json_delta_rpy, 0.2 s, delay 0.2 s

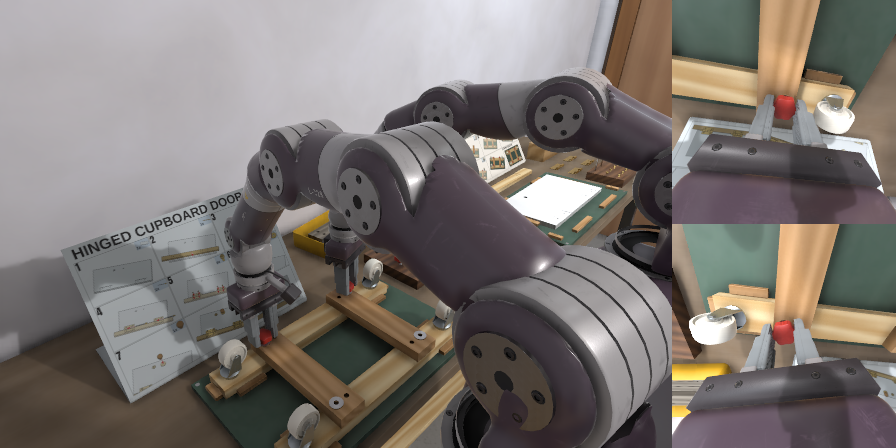R 567 -116 68, 0 0 -100, -30 96 0, 29. L 570 109 67, 0 0 -100, 2 100 0, 29. Base. Camera 4 434 636, 65 -60 -47, -69 -72 -3

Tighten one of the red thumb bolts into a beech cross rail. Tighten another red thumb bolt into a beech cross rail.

{"right": {"position": {"x": 0.0, "y": 0.0, "z": -0.5}, "rotation": {"roll": -0.1, "pitch": 0.3, "yaw": -25.0}, "grip": 0.01}, "left": {"rotation": {"roll": -0.1, "pitch": 0.1, "yaw": -25.0}, "grip": 0.01}}
